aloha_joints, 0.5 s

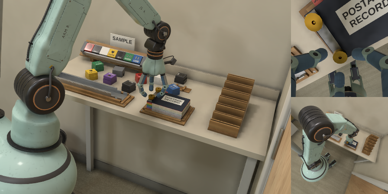R joints 9 10 114 3 45 123, 398 -63 86, 1 0 -100, -68 -73 -1, 44, tips 0 -30 147, 26 15 146, -26 15 147. Torso joints 190. Base. Camera -449 -803 698, 64 59 -49, 70 -71 7
[0.156, 0.172, 1.992, 0.045, 0.788, 2.140, 0.31, 0.000, -0.030, 0.147, 0.026, 0.015, 0.146, -0.026, 0.015, 0.147, 0.190, 0.000, 0.000, 0.000]

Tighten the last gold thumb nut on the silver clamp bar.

[0.186, 0.013, 1.939, 0.039, 1.006, 2.130, 0.31, 0.000, -0.030, 0.147, 0.026, 0.015, 0.146, -0.026, 0.015, 0.147, 0.190, 0.000, 0.000, 0.000]
